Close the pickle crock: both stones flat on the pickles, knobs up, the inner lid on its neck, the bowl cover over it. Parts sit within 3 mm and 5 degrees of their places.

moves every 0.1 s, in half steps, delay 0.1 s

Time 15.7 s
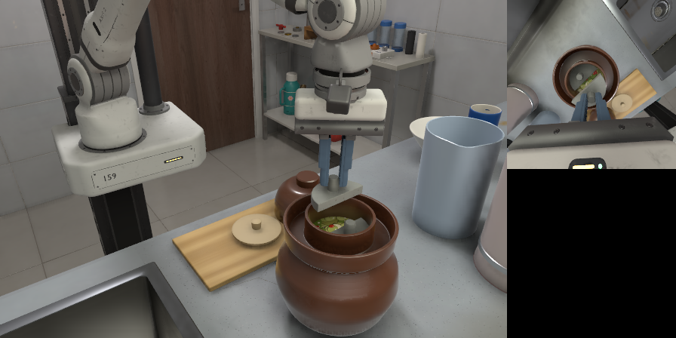C529 R524578373500600500401500513014e459497436

hold
hold
R499508502
R496516503
R499530502
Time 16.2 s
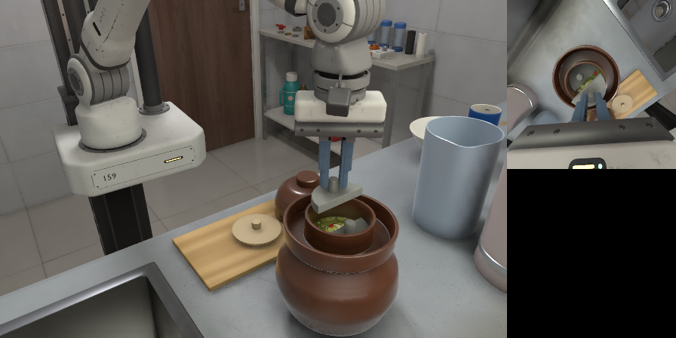C529 R524579374500600500401500512014e459497436

R499538502
R500540500
R500534500
R500528500
R499522502
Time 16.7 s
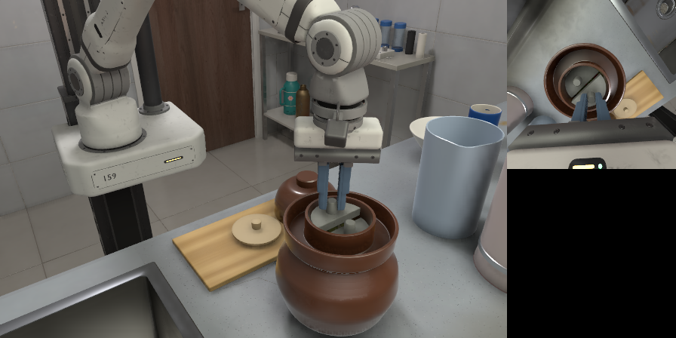C529 R524590374500600500401500512014e460500435

R499512502
R499506502
R500502500
hold
hold
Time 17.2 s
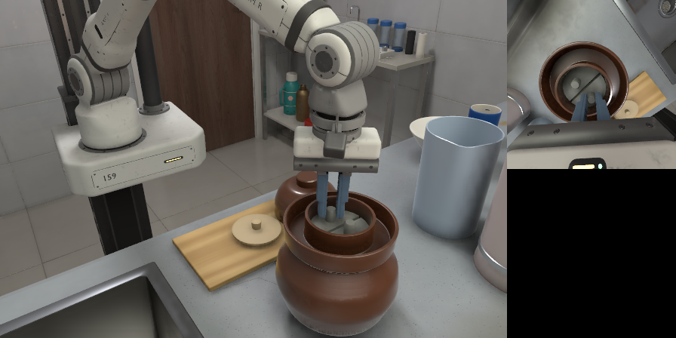C529 R524592374500600500401500512014e461500434

hold
R500500500500500500510
R500500500500500500506
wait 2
R499488502
R499472502
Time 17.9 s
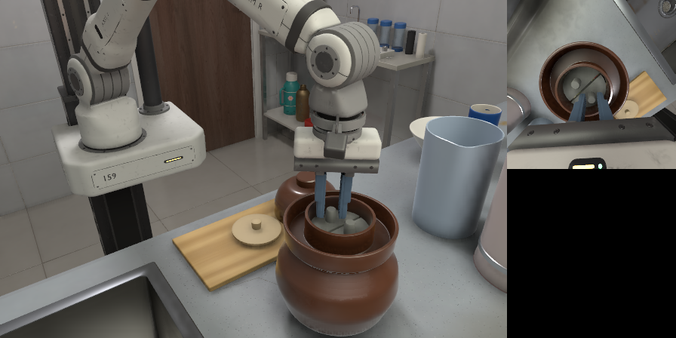C529 R524592374500600500401500512020e461500435

R494458508
R484456521
R471466543496494500506
R455488569488486498500
R445510584479480496511
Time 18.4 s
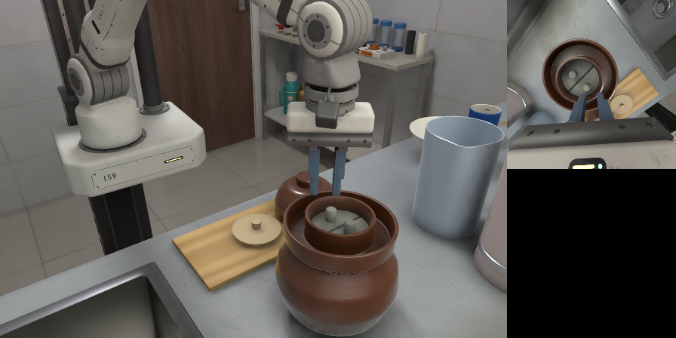C529 R521583378500600499401500511020e456493439

R440524588476476494500
R444536586475474496506
R446548582474474498500
R448558577473476500505
R450564571473476500500
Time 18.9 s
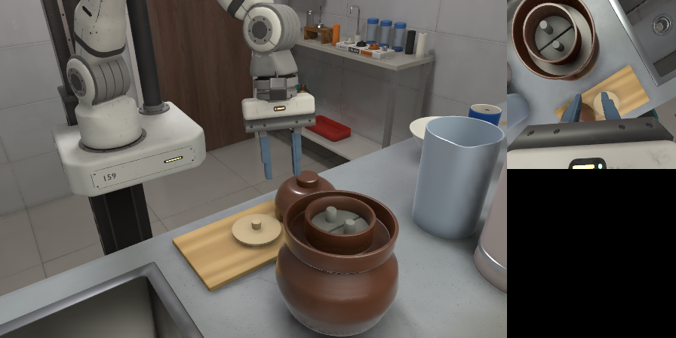C529 R505592402507597475401504487040e441476461

R457568561477478501504
R469570547483482502500
R478568534486488502500
R486560522493494501500
R494548512498498499500
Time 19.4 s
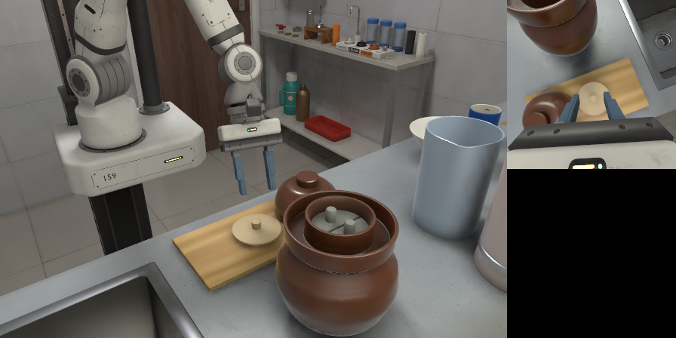C529 R497608415511591461404500471045e445477464

R498528504
hold
hold
hold
hold
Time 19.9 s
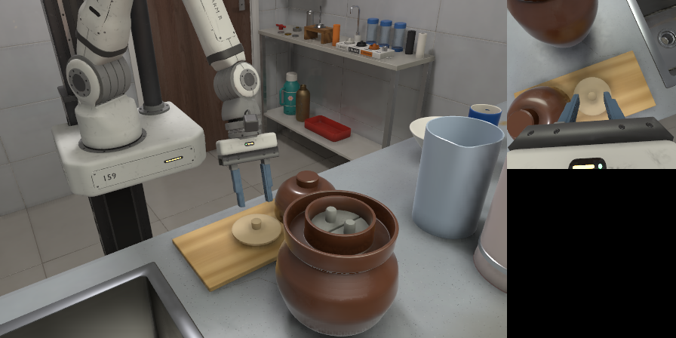C529 R496615417512591461404500470045e449479462

hold
R498498499
R499498497
hold
hold
hold
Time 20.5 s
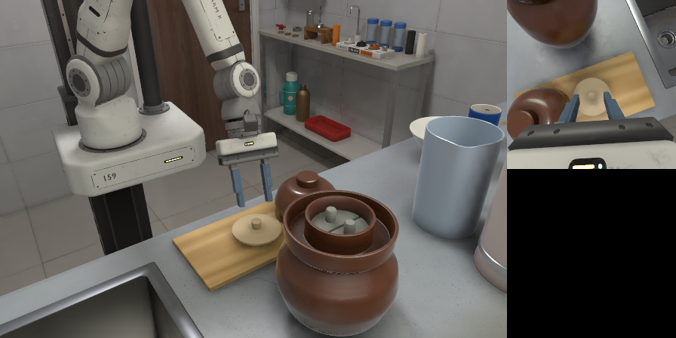C529 R496614417512591461404500471045e449479462

R500512500498498499497
R503524499498498499493
R503536499
R503542499500500500494
R500542500
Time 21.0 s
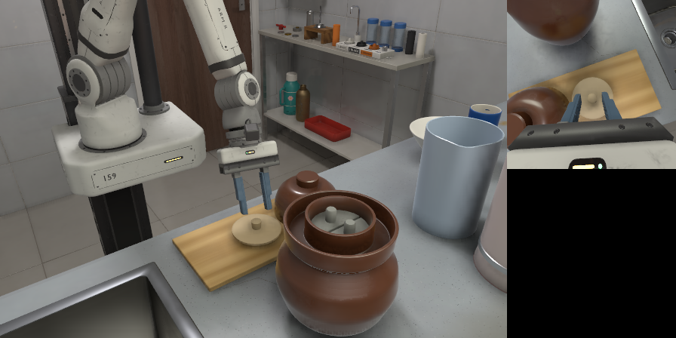C529 R496620416512591460405500470034e453482460

R500534500
R500524500
R500514500
R500506500
hold
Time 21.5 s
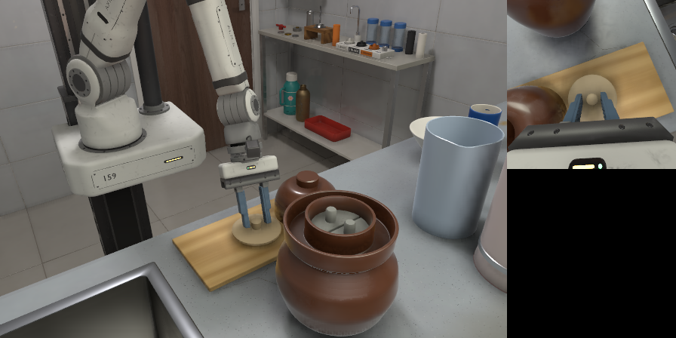C529 R496627416512591460405500470033e459487457

hold
R500500500500500500467
hold
hold
hold
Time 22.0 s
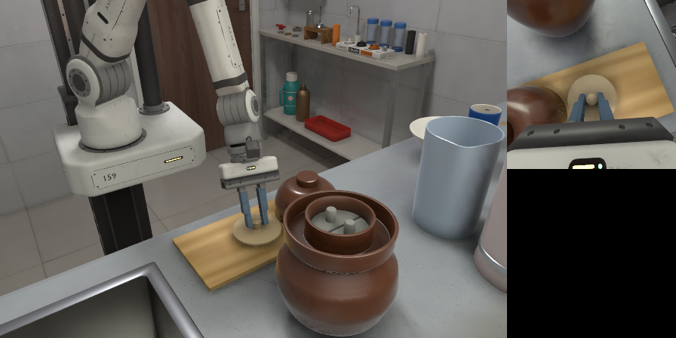C529 R496627416512591460405500470020e459487457

hold
hold
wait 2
R500478500
R500454500
R501424498
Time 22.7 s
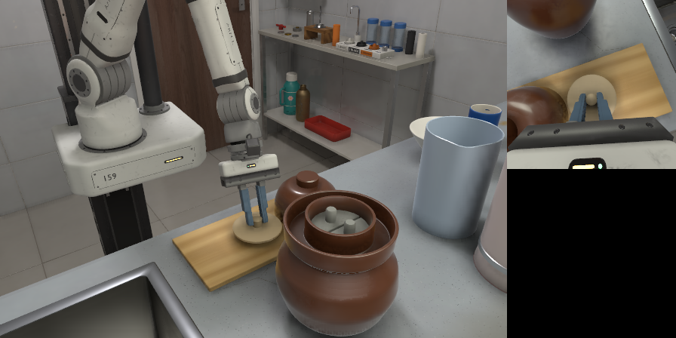C529 R496623416512591460405500470019e456484458

R504404493
R508390484
R514390478
R521394468502500501500
R528400458
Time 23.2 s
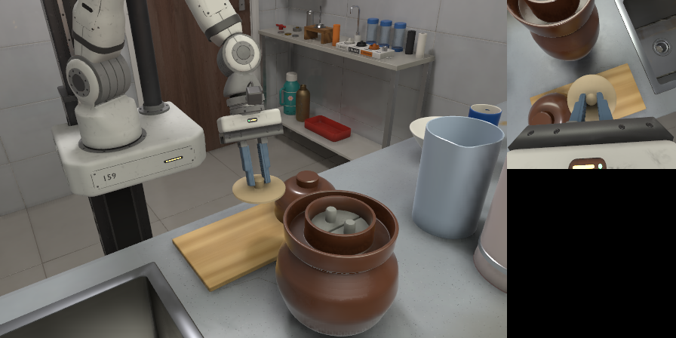C529 R499598412513591460405500470019e440475466

R538408445
R543420435
R552434423
R555448416
R559464409
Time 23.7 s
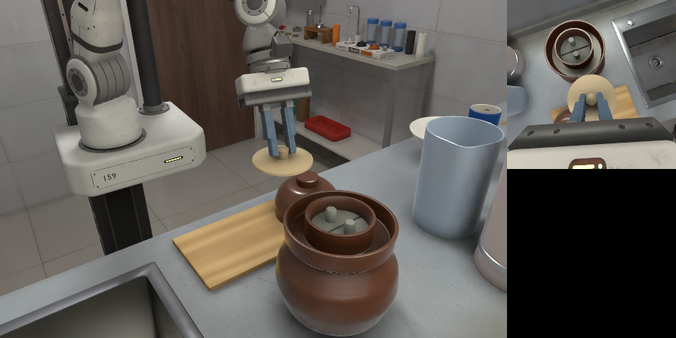C529 R511576393512591461405500470019e439475463

R560478407
R559496409
R555508416
R541520438
R525524461498498499500
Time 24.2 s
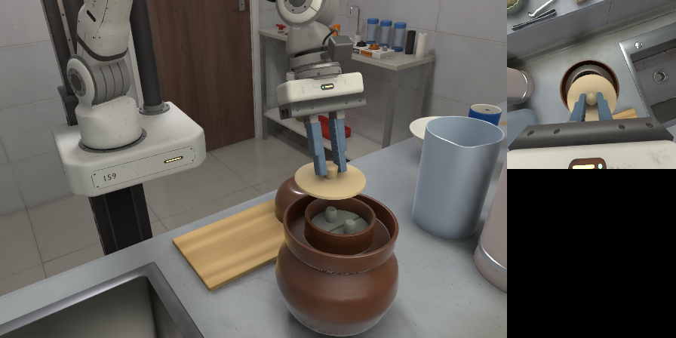C529 R525575372512591460405500470019e450483451

R511516483
hold
hold
hold
hold
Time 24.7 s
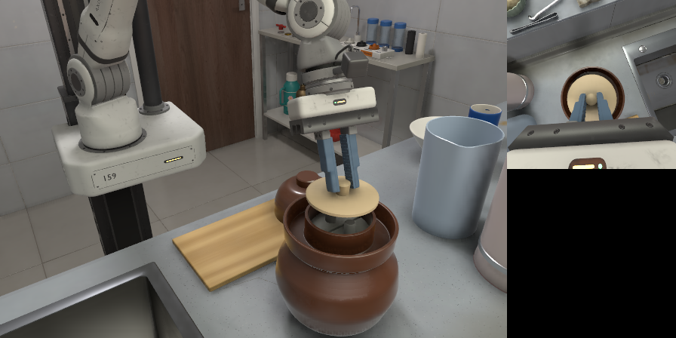C529 R527578369513591460405500469019e453487447

hold
R499498502
hold
R499500502
R499500502
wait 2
R500506500
R500514500
R500524500
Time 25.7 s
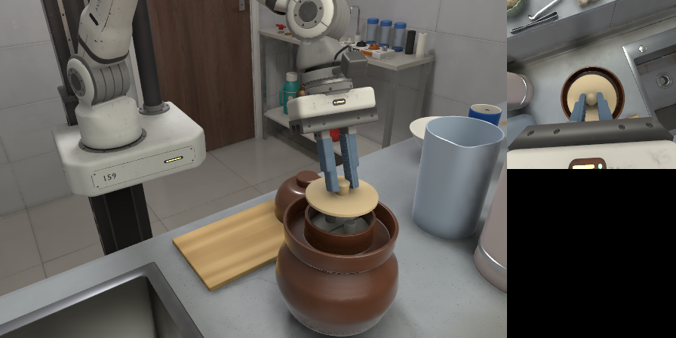C529 R527579369513591460405500469019e454488447

R500526500
R500522500
R499518502
R499512502
R500508500
